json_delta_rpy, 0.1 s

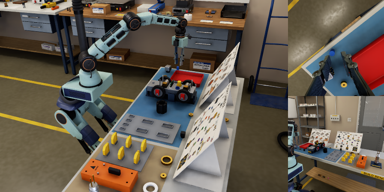R 489 441 74, 0 -1 -100, 92 -40 0, 33. Base. Camera 922 -1273 848, -33 79 -51, 93 37 -3

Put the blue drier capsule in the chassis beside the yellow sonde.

{"arm": {"position": {"x": -0.4, "y": 0.9, "z": -0.2}}}
